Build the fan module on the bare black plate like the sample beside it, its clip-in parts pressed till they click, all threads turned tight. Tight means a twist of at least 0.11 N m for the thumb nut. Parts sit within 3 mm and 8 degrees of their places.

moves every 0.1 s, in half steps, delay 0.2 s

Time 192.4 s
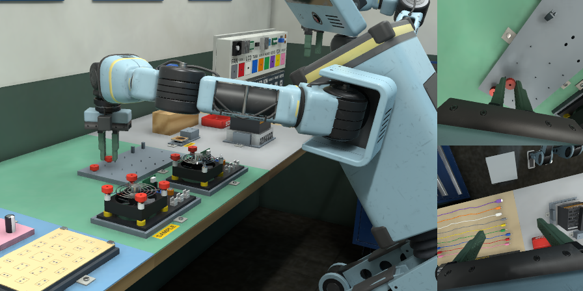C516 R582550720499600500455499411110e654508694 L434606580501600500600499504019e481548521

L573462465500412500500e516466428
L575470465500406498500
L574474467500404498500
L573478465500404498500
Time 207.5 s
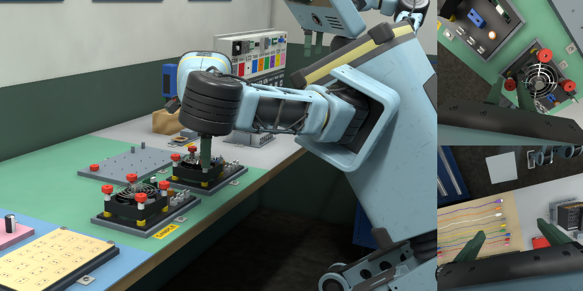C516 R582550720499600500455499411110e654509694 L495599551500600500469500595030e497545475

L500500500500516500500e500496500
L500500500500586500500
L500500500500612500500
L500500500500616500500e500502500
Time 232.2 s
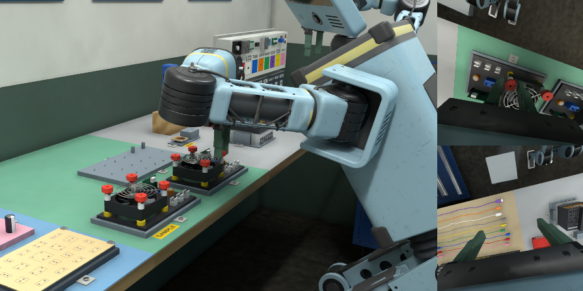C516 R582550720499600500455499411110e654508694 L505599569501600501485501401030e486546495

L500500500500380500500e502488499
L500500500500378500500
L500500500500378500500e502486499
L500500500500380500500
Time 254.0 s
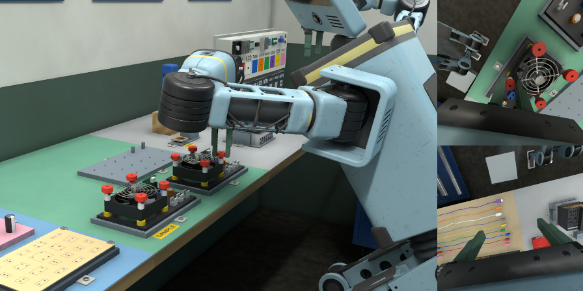C516 R582550720499600500455499411110e654508694 L505599569500600500401500510031e486549495

L498496500
L498480500500496500500
L493460494500488500540
L477442476500456500540
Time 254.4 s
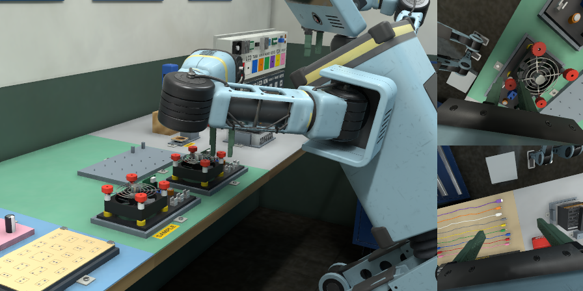C516 R582550720499600500455499411110e654508694 L504597569500600501400500509031e486549495

L460430455500420500540e527468451
L449432442500396500540e533470442
L445440439500388500540
L442448438500386500529
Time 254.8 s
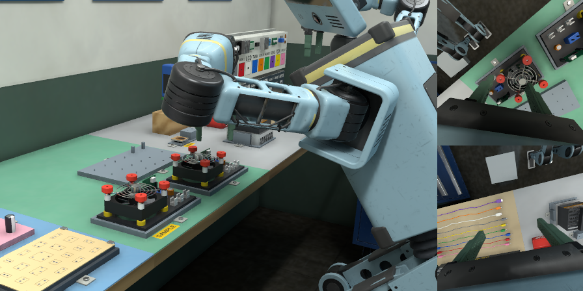C516 R582550720499600500455499411110e654508694 L497583561500600501409500459081e491543486

L440454435498388500500
L437460432498392500500e529496458
L437468432500398500500e528498462
L449480442500426502500e522502471
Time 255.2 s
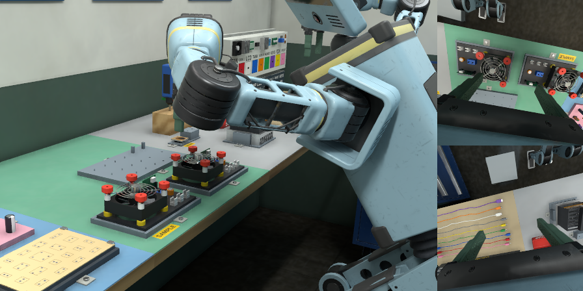C516 R582550720499600500455499411110e654508694 L484573547501600500469501405110e497542476

L463490460498458501500
L480498481498482500500
L493500494500494500500
hold
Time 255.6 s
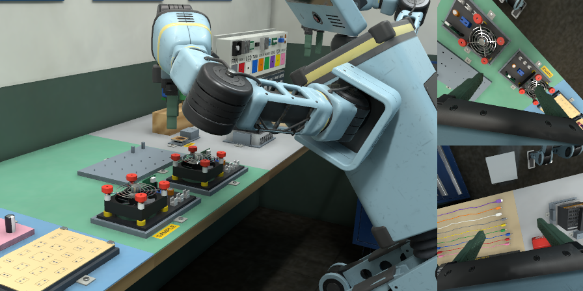C516 R582550720499600500455499411110e654508694 L476570538501600500507500400110e500543471

hold
hold
hold
hold
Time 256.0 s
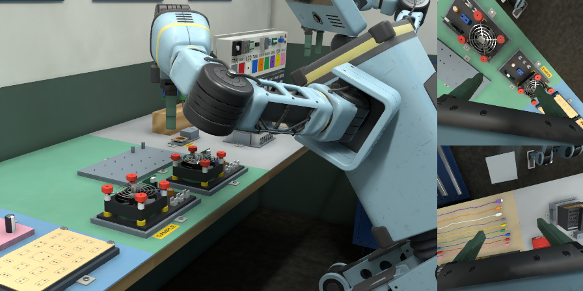C516 R582550720499600500455499411110e654508694 L476570538500600500507500400110e501543471

hold
hold
hold
hold
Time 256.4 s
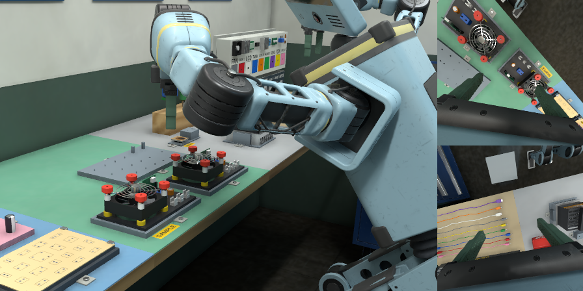C516 R582550720499600500455499411110e654508694 L476570538500600500507500400110e501543471

hold
hold
hold
hold
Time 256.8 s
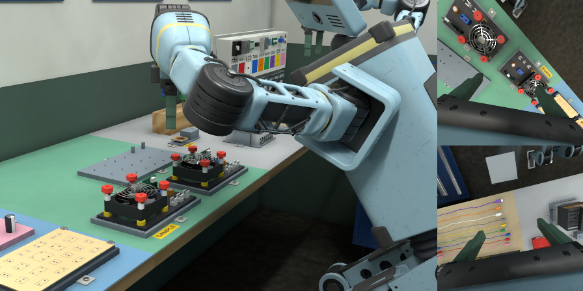C516 R582550720499600500455499411110e654508694 L476570538500600500507500400110e501543471

done
